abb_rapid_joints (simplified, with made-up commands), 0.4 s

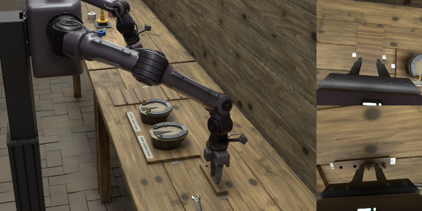R joints 84 45 -123 61 -54 13 -69, 539 -412 35, 0 1 -100, 0 -100 -1, 32. L joints 79 85 -95 120 -53 -22 -62, 459 347 169, 43 0 -90, 0 -100 1, 44. Torso joints 859. Camera -25 -1727 1029, 23 86 -45, 97 -25 2
T_ROB_R: MoveAbsJ [83.6,45.4,-122.6,60.6,-54.2,13.3,-69.2], v10, fine, tool0;
T_ROB_R: g_MoveTo 32.0;
T_ROB_L: MoveAbsJ [78.6,85.1,-95.2,120.4,-53.3,-22.3,-61.9], v10, fine, tool0;
T_ROB_L: g_MoveTo 43.7;
Set_torso [859.5];

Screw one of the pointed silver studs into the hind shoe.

T_ROB_R: MoveAbsJ [83.6,44.8,-122.8,60.6,-54.5,13.0,-69.2], v10, fine, tool0;
T_ROB_R: g_MoveTo 0.0;
